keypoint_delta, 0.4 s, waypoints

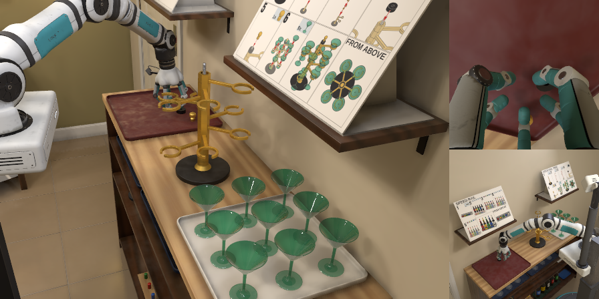R -173 672 1558, 11 99 4, 99 -12 5, 49, tips 0 -32 147, 31 -10 146, 19 26 147, -19 26 147, -31 -10 146. Base. Camera 1587, 2 49 87, 100 -4 0

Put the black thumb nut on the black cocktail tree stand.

R528501536484498483490504510t500499500i500500500m500500500r500500500l500500500 B500500500
